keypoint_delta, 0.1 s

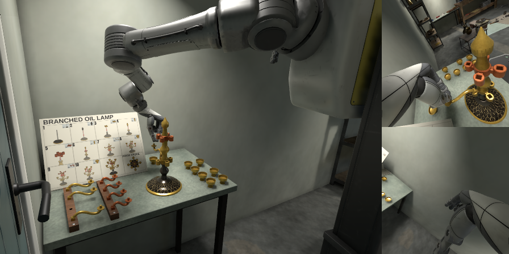R 442 -5 1169, 6 100 2, -55 1 83, 104, tips 9 -10 133, 25 112 135, 7 113 135, -11 113 131. L -141 357 999, 4 99 -16, -83 -6 -55, 0, tips 17 -44 134, 19 -55 136, 6 -47 76, -11 -43 68. Base. Camera 543, 1 28 96, 100 -5 0

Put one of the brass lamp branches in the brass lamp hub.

R500501501500499499500499499r500500500 L500500500496499496504499501t500499500i499501499m501500498r500500498 B500500500
